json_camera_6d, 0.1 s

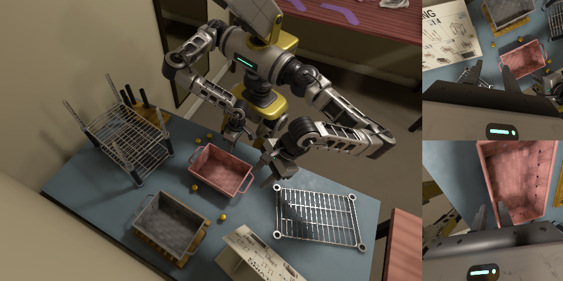R 89 30 1021, -8 69 72, -55 57 -61, 26. L 150 112 716, -37 64 68, -33 -77 55, 44. Base. Camera 986, -2 -57 -82
{"right": {"position": [0.089, 0.030, 1.021], "rotation": [0.828, 0.451, -0.334, -0.555, 0.569, -0.607], "gripper": 0.026}, "left": {"position": [0.150, 0.112, 0.716], "rotation": [-0.869, 0.021, -0.494, -0.330, -0.769, 0.547], "gripper": 0.044}, "base": [0.000, 0.000, 0.000]}

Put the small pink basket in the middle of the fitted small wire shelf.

{"right": {"position": [0.088, 0.033, 1.024], "rotation": [0.828, 0.451, -0.334, -0.555, 0.569, -0.607], "gripper": 0.026}, "left": {"position": [0.150, 0.112, 0.716], "rotation": [-0.869, 0.021, -0.494, -0.330, -0.769, 0.547], "gripper": 0.044}, "base": [0.000, 0.000, 0.000]}
